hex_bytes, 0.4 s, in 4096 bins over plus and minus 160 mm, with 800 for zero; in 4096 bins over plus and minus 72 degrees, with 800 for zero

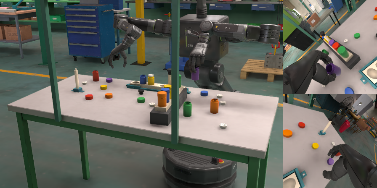R -154 514 1956, 1 100 0, -100 1 -8, 54, tips 15 12 124, 24 81 125, 7 81 125, -10 40 66, -22 39 59. L 264 470 1670, 0 100 -1, 55 1 83, 31, tips 16 -22 124, 24 -68 125, 6 -68 125, -10 -42 56, -22 -42 51. Base. Camera 632, -1 34 94, 100 3 0

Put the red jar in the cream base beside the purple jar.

5EDB558198007FD91D702800800800800800800800800800800800800800800800C679398B2800800800D45800800800800800800800800800800800800800800800800800800
